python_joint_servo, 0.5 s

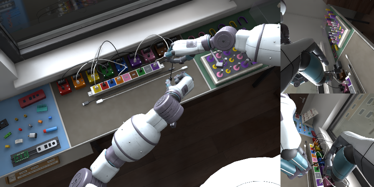R joints 98 68 -106 112 121 -22 -46, 618 -193 247, 16 30 -94, 45 83 34, 0, tips 25 49 134, 28 65 136, 9 56 78. L joints 42 17 -59 122 11 -67 -25, 550 -174 206, 72 1 -69, -8 99 -7, 14, tips 21 -34 153, 23 -82 155, 9 -55 93. Torso joints 556. Base. Camera 148 151 1299, 34 -14 -93, -39 -92 0
right.servo_j([1.707, 1.180, -1.858, 1.951, 2.114, -0.386, -0.799])
right.gripper.move(0.000)
right.move_thumb(0.025, 0.049, 0.134)
right.move_index(0.028, 0.065, 0.136)
right.move_middle(0.009, 0.056, 0.078)
left.servo_j([0.724, 0.302, -1.035, 2.138, 0.186, -1.168, -0.443])
left.gripper.move(0.014)
left.move_thumb(0.021, -0.034, 0.153)
left.move_index(0.023, -0.082, 0.155)
left.move_middle(0.009, -0.055, 0.093)
torso.move(0.556)
base.move(0.000, 0.000, 0.000)

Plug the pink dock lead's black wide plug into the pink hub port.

right.servo_j([1.705, 1.180, -1.856, 1.950, 2.117, -0.386, -0.802])
right.move_thumb(0.026, 0.061, 0.128)
right.move_index(0.030, 0.054, 0.130)
right.move_middle(0.009, 0.056, 0.079)
left.servo_j([0.727, 0.287, -1.036, 2.111, 0.181, -1.174, -0.438])
left.move_index(0.023, -0.082, 0.154)
left.move_middle(0.009, -0.055, 0.092)
